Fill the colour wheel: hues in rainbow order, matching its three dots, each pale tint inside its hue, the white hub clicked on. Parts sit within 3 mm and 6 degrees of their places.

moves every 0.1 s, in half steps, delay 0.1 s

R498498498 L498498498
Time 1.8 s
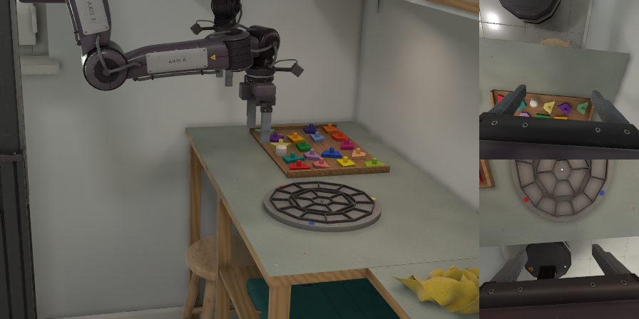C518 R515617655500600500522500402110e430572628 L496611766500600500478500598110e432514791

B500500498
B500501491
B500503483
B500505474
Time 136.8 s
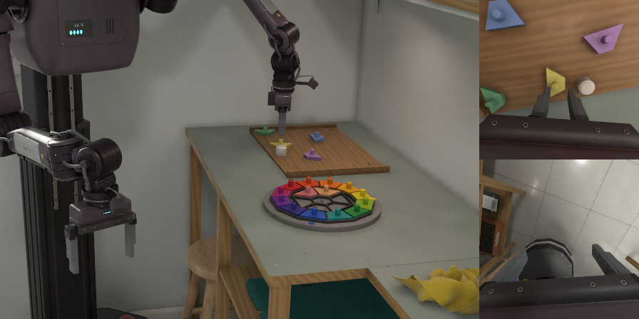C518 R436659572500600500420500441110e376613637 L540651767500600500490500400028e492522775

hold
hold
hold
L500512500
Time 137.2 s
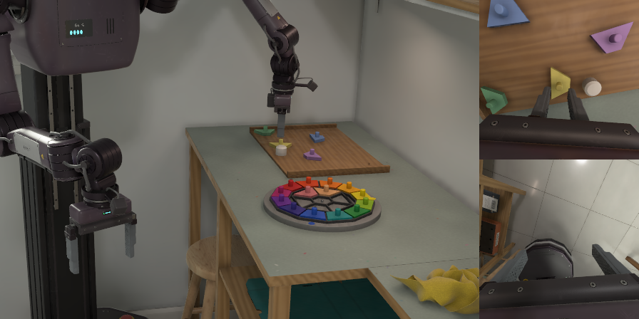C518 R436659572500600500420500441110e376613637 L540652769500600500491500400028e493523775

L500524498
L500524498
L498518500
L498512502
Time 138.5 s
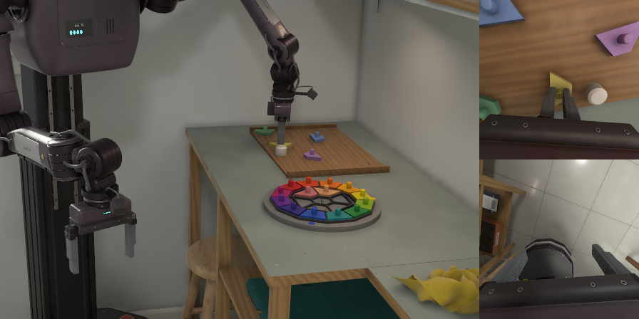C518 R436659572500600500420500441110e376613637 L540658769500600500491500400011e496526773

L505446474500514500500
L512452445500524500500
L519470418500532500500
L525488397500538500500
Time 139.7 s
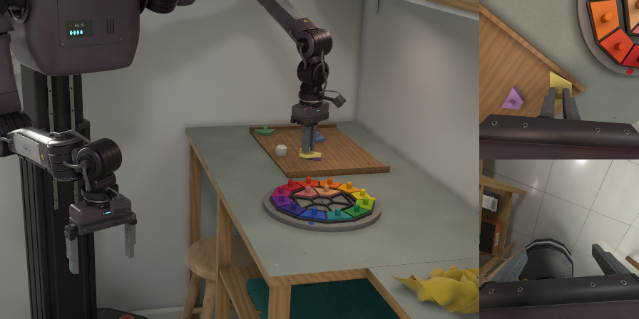C518 R436659572500600500420500441110e376613638 L555647714500600500428500430011e512537760

L527498389500538498500
L527498389500540500500
L526496391500538500500
L524498395500536500500
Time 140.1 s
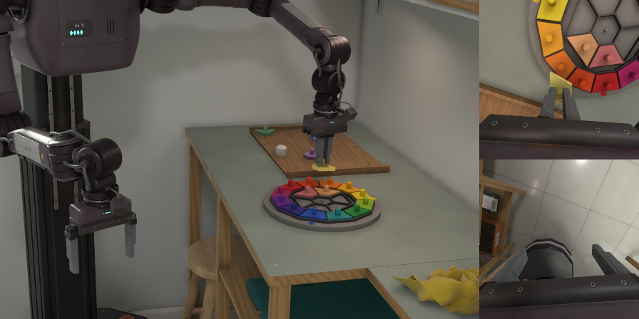C518 R436659572500600500420500441110e376614638 L561647688500600500411500455011e522548744

L522500404498534498500
L519502418498528498500
L514512437500522500500
L508522457500516498500
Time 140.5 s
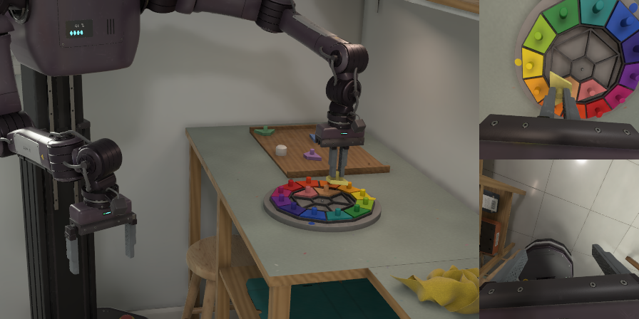C518 R436659572500600500420500441110e376614638 L567647667500600500402500479011e527555724

L504528478
L499526496
L497514504500500500500
hold
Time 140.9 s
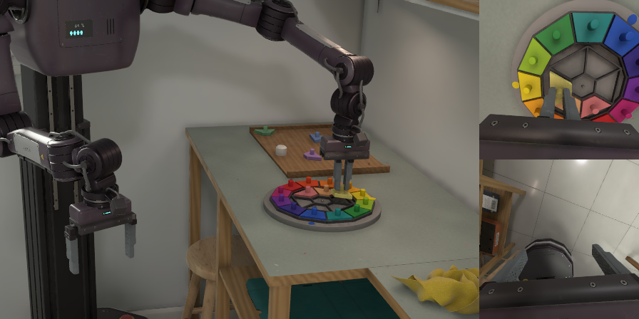C518 R436659572500600500420500441110e376614638 L568653661500600500401500486011e527558716

hold
hold
L498502500
L498508502
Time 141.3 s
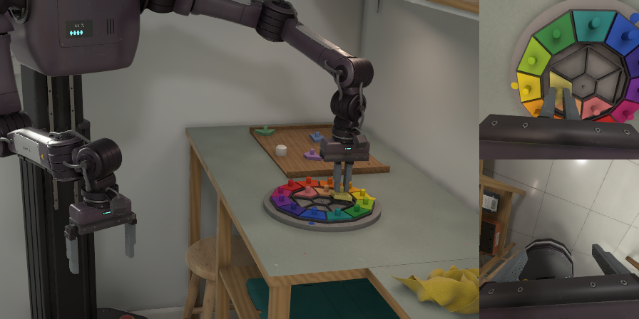C518 R436659572500600500420500441110e376614638 L568654661500600500401500486011e527558716

L498510502
L498508502
L498506502
L496506501
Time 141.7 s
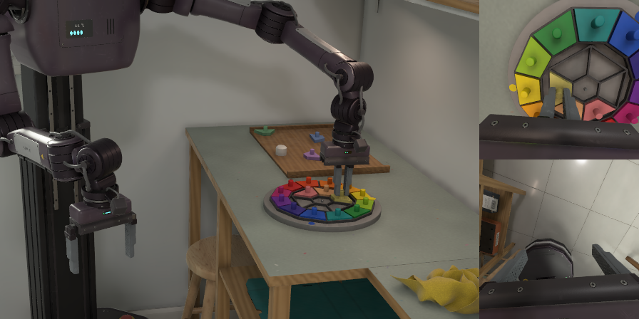C518 R436659572500600500420500441110e376614638 L568657661500600500401500486011e526559715

hold
hold
L498498502
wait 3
L498498502500500500517
hold
hold
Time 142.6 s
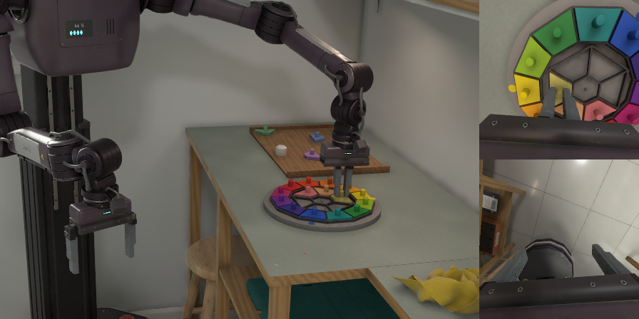C518 R436659572500600500420500441110e376614638 L568657661500600500401500487011e526560715

hold
L496498499
hold
L496488501
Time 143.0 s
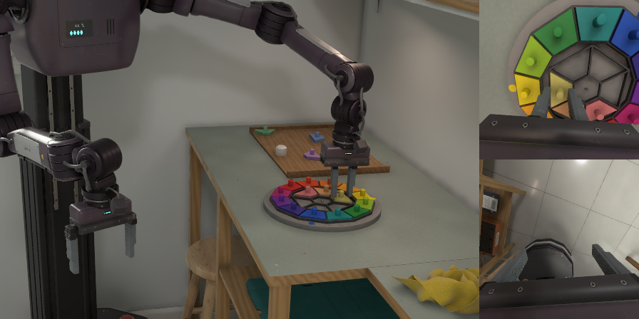C518 R436659572500600500420500441110e376614638 L569657661500600500401500486028e526560715

L495470503
L493458517500502500500
L485462550500504500500
L477474581498506500500
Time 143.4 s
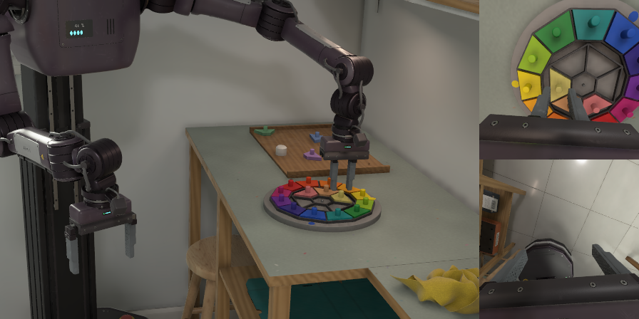C518 R436659572500600500420500441110e376614638 L568652662500600500401500487028e527557718

L469486602500508500500
L467494612500510500500
L467498614500510500500
L467498614500508500500
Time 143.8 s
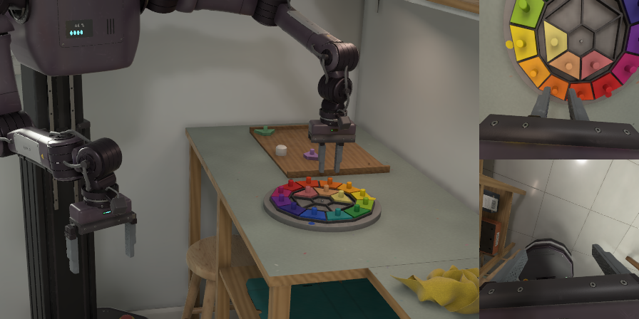C518 R436659572500600500420500441110e376614638 L562649684500600500400500493028e523550740

L465498613500508502500
L467498614500510502500
L467498614500510500500
L467498614500508500500
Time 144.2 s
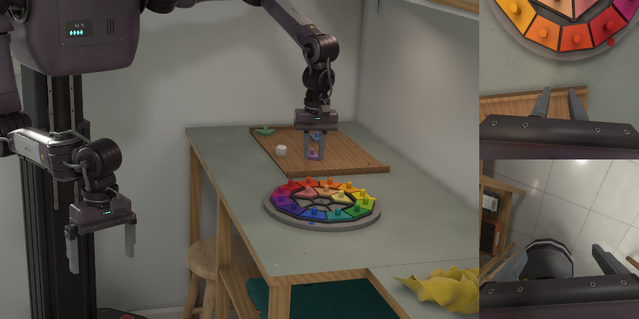C518 R436659572500600500420500441110e376613638 L555649709500600500400500500028e515539757

L467498614500508500500e455454543
L467498614500510500500e454458538
L467498614500510500500e460460527
L466498618500508500500e461458521
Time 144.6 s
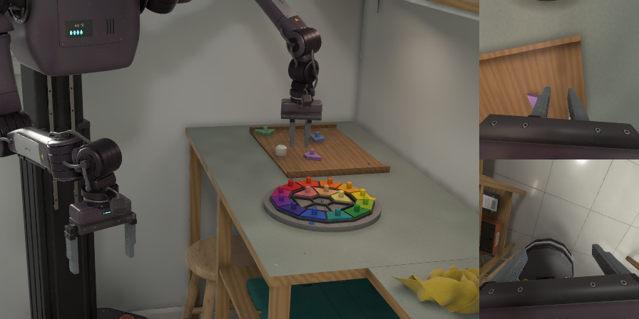C518 R436659572500600500420500441110e376613638 L549649735500600500400500508028e504528767

L467498614500508500500e464464518
L467498614500510500500e469472515
L467498614500510500500e476478510
L467498614500508500500e480482507
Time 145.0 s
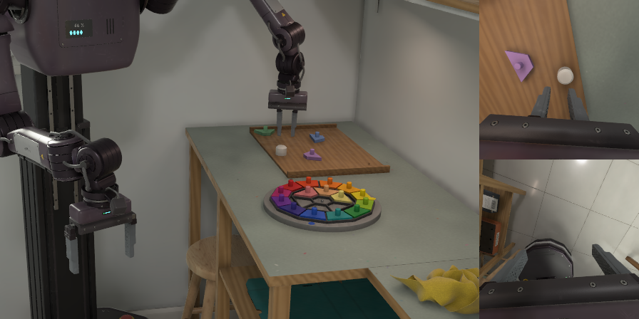C518 R436659572500600500420500441110e376613638 L542649760500600500401500515028e496519772

L467498612500508500500e485488505
L470498606500508500500e501490496
L472500595500508500500e522490482
L474500583500506500500e531496477
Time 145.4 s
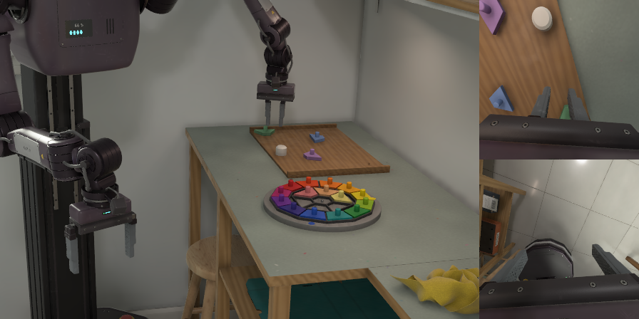C518 R436659572500600500420500441110e376613637 L535649785500600500402500521028e493516772

L479504567500504498500e530508481
L484508552500504498500e527516485
L489514537e527522487
L492514521500502500500e520520491
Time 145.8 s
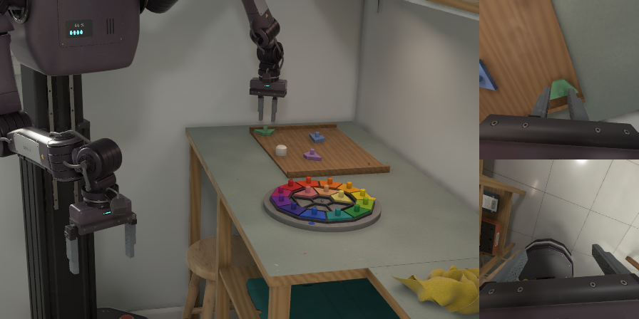C518 R436659572500600500420500441110e376614637 L531650801500600500403500525028e499517768

hold
L498500502
hold
hold
L500512500e513516494
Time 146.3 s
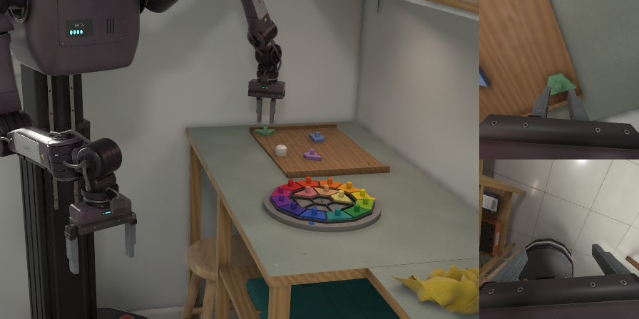C518 R436659572500600500420500441110e376613637 L530652804500600500404500526028e502519767

L502526500e523528488
L500526498e520530491
L498518500e516522491
L496512499e514518492
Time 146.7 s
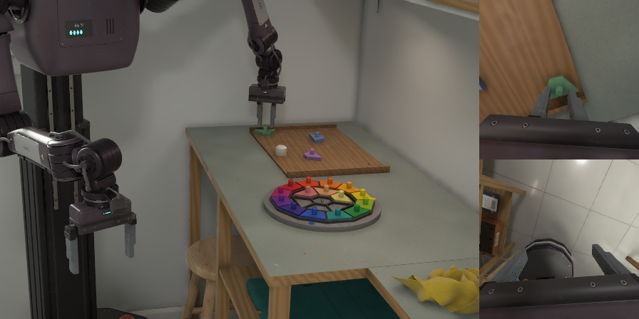C518 R436659572500600500420500441110e376614637 L531657804500600500403500526028e505524765

L496506499500500500471e512512492
L498500502e505506497
hold
hold
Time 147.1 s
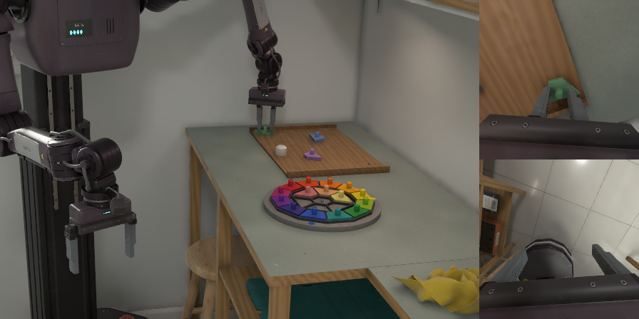C518 R436659572500600500420500441110e376613637 L530658804500600500403500526028e507526764

hold
L498500500
hold
hold
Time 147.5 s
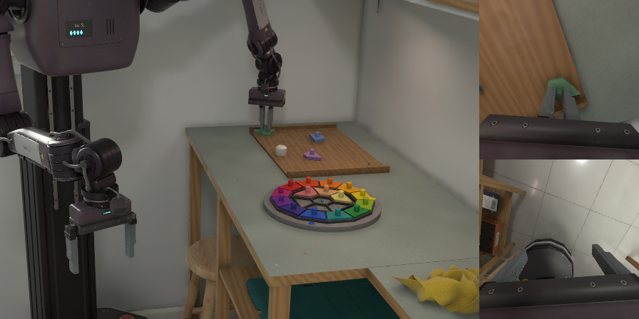C518 R436659572500600500420500441110e376614637 L531658804500600500403500526011e507526764

L498496500
L498474500500498500500
L499452496500492500500
L504444470500470498500
L509452439500446498500
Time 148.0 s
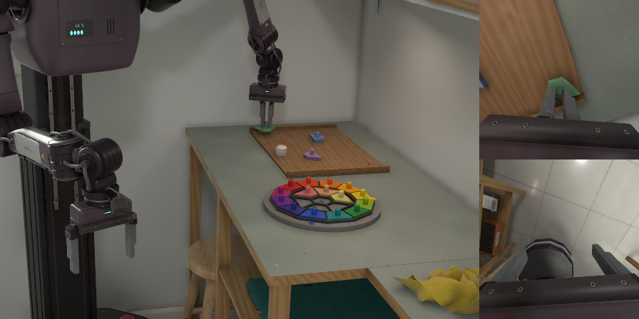C518 R436659572500600500420500441110e376614637 L531653803500600500403500523011e505521764

L516470412500432500500
L522488392500424502500e480480507
L525498385500420502500
L526500383500418500500
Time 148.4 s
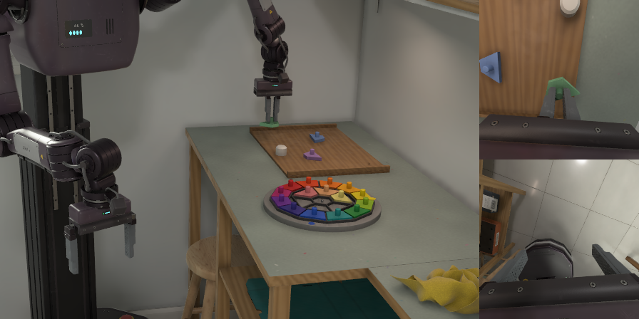C518 R436659572500600500420500441110e376614637 L535647785500600500403500474011e500511765

L523498384500420500500
L522498382500420500500
L523498384500420500500
L524500382500418498500
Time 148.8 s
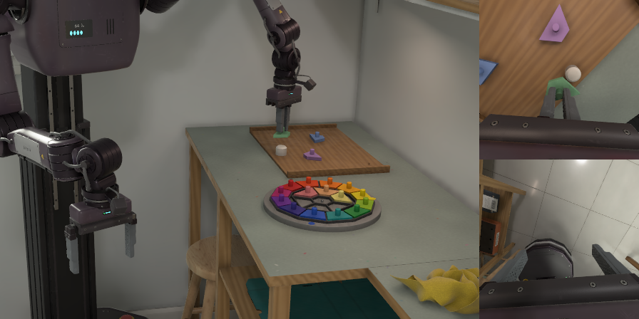C518 R436659572500600500420500441110e376614638 L540647758499600500437500422011e499513766

L524500382500418498500e527554499
L523498384500420500500e532560492
L523498384500420500500
L523498384500418500500
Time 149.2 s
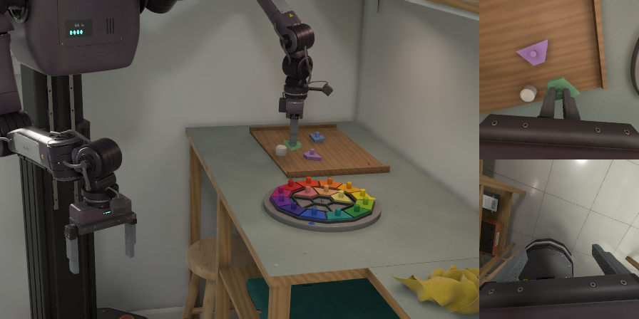C518 R436659572500600500420500441110e376613638 L546647732500600500494500400011e505524766

L524498382500418500500
L523498384500418500500
L523498384500418500500
L524498382500420498500
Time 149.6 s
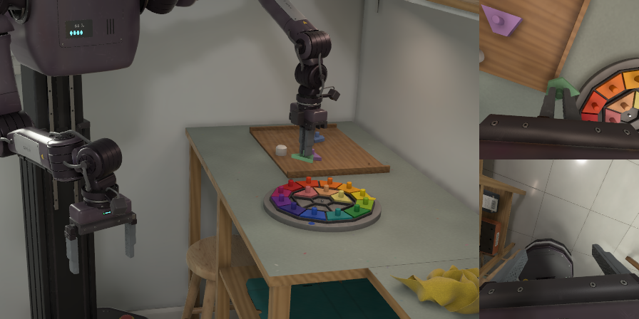C518 R436659572500600500420500441110e376614638 L552647706500600500554500416011e515538757

L524498382502420498500
L522498384500418500500
L521498386500420500500e529546398
L523498388500422500500e522540392
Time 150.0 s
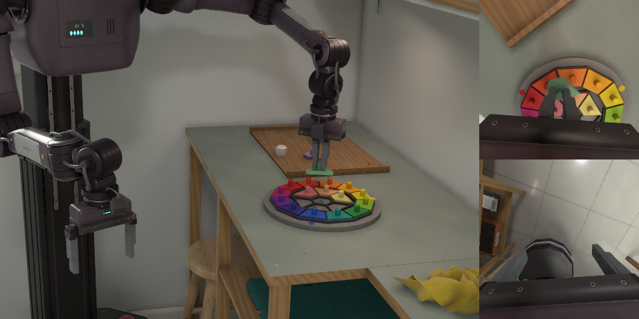C518 R436659572500600500420500441110e376614638 L558647679500600500593500464011e523553740

L521498398500428498500e515528395
L514504411500438498500e508516402
L513510431500452498500
L509522453500466500500
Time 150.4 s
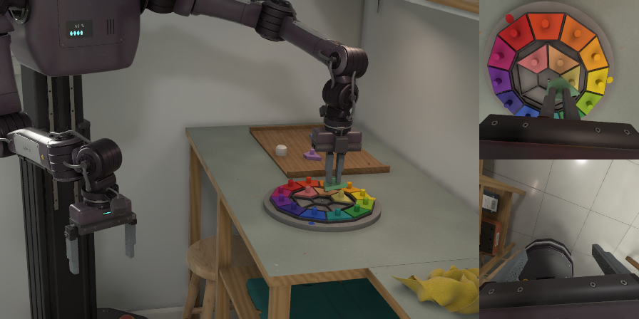C518 R436659572500600500420500441110e376613638 L563647656500600500598500518011e526559717

L505528474498482498500
L499526492498494498500
L498516502
hold
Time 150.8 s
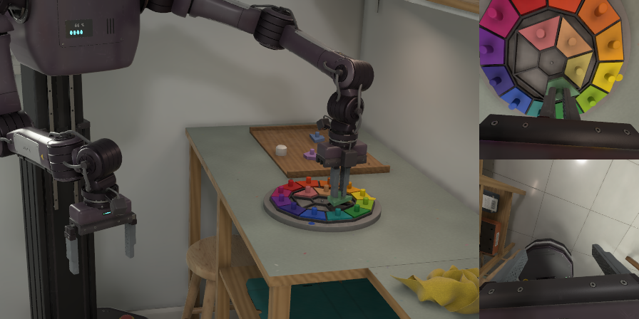C518 R436659572500600500420500441110e376613638 L564653649500600500594500534011e525562708

hold
hold
L496502501
L498508502
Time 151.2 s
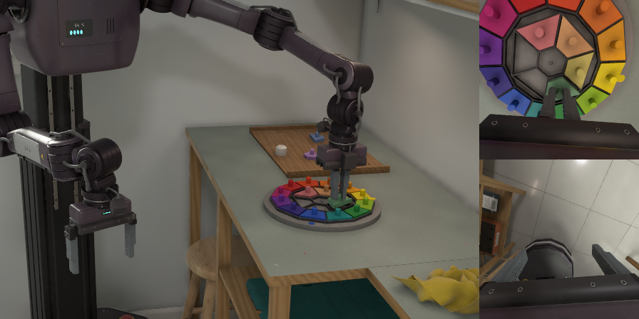C518 R436659572500600500420500441110e376613638 L565654649500600500594500534011e525563708

L498510502
L498508502
L496506501
L496506499
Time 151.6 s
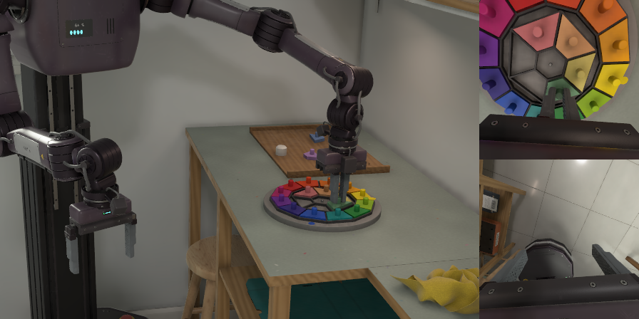C518 R436659572500600500420500441110e376613638 L565657650500600500594500534011e525564707

hold
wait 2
L498498500
hold
hold
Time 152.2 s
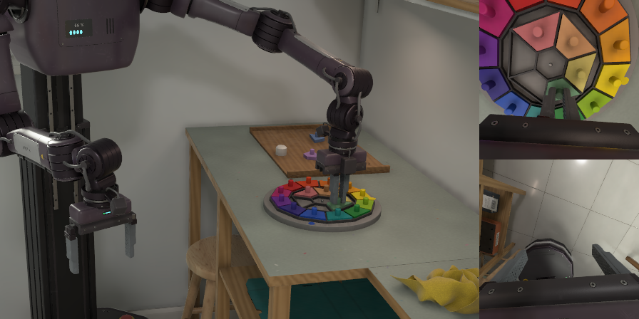C518 R436659572500600500420500441110e376613638 L565657649500600500594500534011e525564707

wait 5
L496498501500500500517
hold
hold
hold
hold
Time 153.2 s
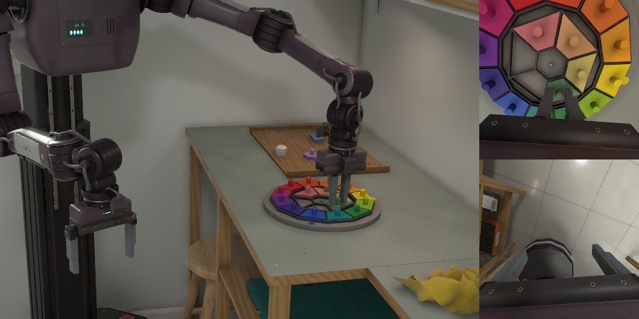C518 R436659572500600500420500441110e376613638 L564657649500600500594500534025e525564707

L498496502
hold
L498484502
L497464506
L498458530500502500500
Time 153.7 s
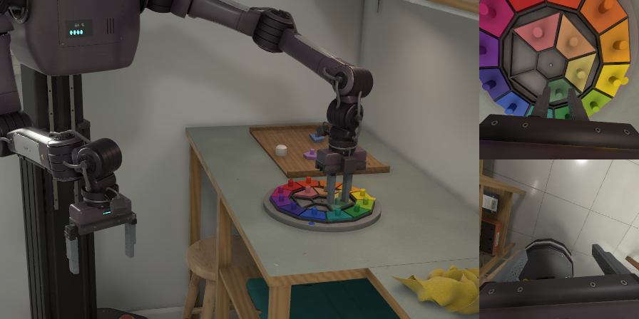C518 R436659572500600500420500441110e376613638 L564656650500600500594500534028e525563707

L500466567500504500500
L500480598500504500500
L501490616500504500500
L502496622500504500500
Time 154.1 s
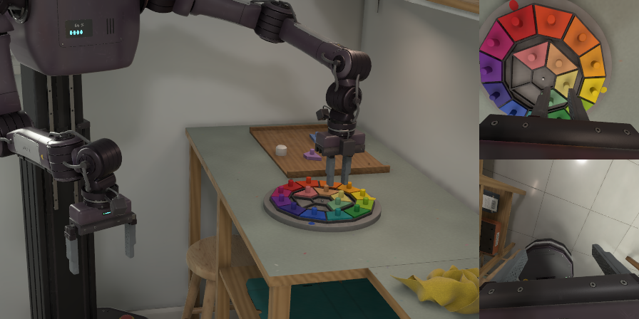C518 R436659572500600500420500441110e376613638 L565649663500600500595500532028e526559722

L502498620500504500500
L502498620500506500500
L502498622500506500500
L501498624500504500500
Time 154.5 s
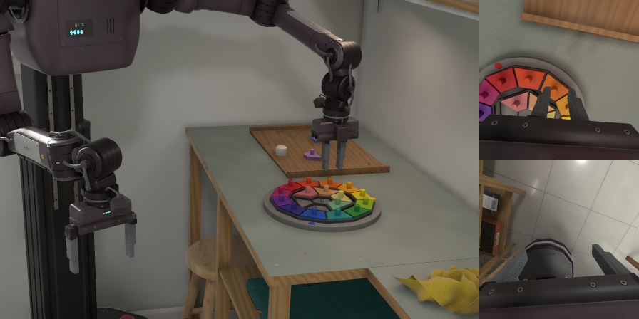C518 R436659572500600500420500441110e376613638 L566649690500600500596500528028e522551742

L501498624500504500500
L502498622500506500500
L502498622500506500500
L502498622500504500500
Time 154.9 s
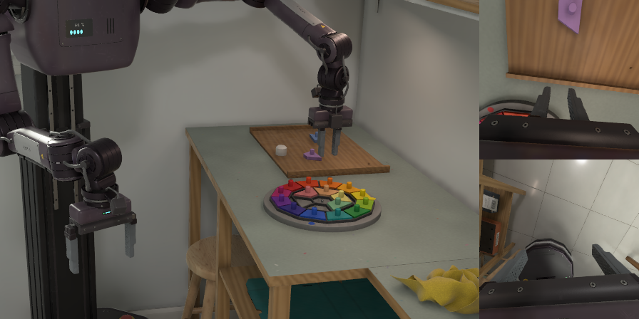C518 R436659572500600500420500441110e376613638 L567649718500600500597500525028e516540755

L502496622500504500500
L502496622500504500500
L503498625500504500500e487488514
L504498623500506500500
